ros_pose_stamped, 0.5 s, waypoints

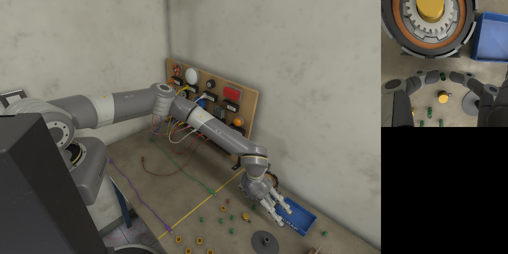R 144 -648 40, 4 -23 -97, -78 -61 11, 17, tips 0 -21 158, 30 125 157, 0 19 160, -30 125 157. Base. Camera -367 -329 798, 82 -6 -58, -7 -100 0
pose: {position: {x: 0.1440, y: -0.6478, z: 0.0399}, orientation: {x: 0.895, y: -0.430, z: 0.070, w: 0.096}}
gripper: {position: 0.0174}
thumb: {thumb_x: 0.0000, thumb_y: -0.0212, thumb_z: 0.1577}
index: {index_x: 0.0303, index_y: 0.1249, index_z: 0.1566}
middle: {middle_x: 0.0000, middle_y: 0.0194, middle_z: 0.1603}
ring: {ring_x: -0.0303, ring_y: 0.1249, ring_z: 0.1566}
base: {forward: 0.0000, left: 0.0000, turn_left: 0.000}

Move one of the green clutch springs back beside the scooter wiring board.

pose: {position: {x: 0.1366, y: -0.6369, z: 0.0283}, orientation: {x: 0.893, y: -0.434, z: 0.068, w: 0.102}}
thumb: {thumb_x: 0.0000, thumb_y: -0.0216, thumb_z: 0.1578}
index: {index_x: 0.0303, index_y: 0.1245, index_z: 0.1564}
middle: {middle_x: 0.0000, middle_y: 0.0196, middle_z: 0.1602}
base: {forward: 0.0001, left: 0.0000, turn_left: -0.001}
